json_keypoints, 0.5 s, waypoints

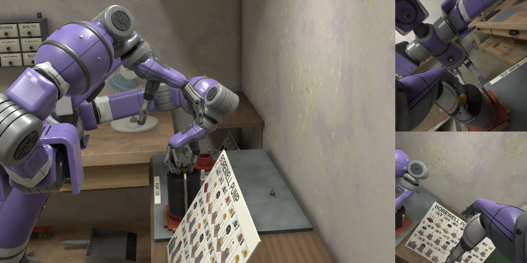R 379 -243 393, 0 0 -100, 100 0 0, 96, tips 15 -12 123, 21 106 124, 4 106 125, -13 107 122. L 420 15 163, -1 -2 -100, 100 -1 -1, 18, tips 14 -30 124, 23 -64 125, 5 -62 124, -10 -43 56. Base. Camera 344 -1233 707, 9 94 -33, 99 -10 -3
{"right": {"points": [379.4, -242.5, 513.2, 321.4, -242.5, 393.2, 437.4, -242.6, 393.2], "thumb": [14.9, -12.0, 123.1], "index": [21.1, 105.6, 124.2], "middle": [3.9, 106.3, 125.3], "ring": [-12.5, 106.7, 121.6]}, "left": {"points": [421.3, 17.3, 283.0, 439.1, 15.2, 162.8, 401.5, 15.7, 163.2], "thumb": [13.9, -30.4, 123.8], "index": [23.0, -63.7, 124.8], "middle": [5.3, -62.4, 123.7], "ring": [-10.2, -42.9, 55.8]}, "base": [0.0, 0.0, 0.000]}

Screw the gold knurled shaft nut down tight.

{"right": {"points": [378.6, -243.1, 513.3, 320.6, -242.9, 393.3, 436.6, -243.0, 393.3]}, "left": {"points": [419.3, 17.3, 283.9, 432.8, 2.9, 163.9, 405.5, 30.9, 163.9], "thumb": [14.3, -29.0, 123.9], "index": [23.2, -64.6, 124.8], "middle": [5.3, -63.2, 123.7], "ring": [-10.1, -42.1, 56.5]}, "base": [0.0, 0.1, 0.000]}
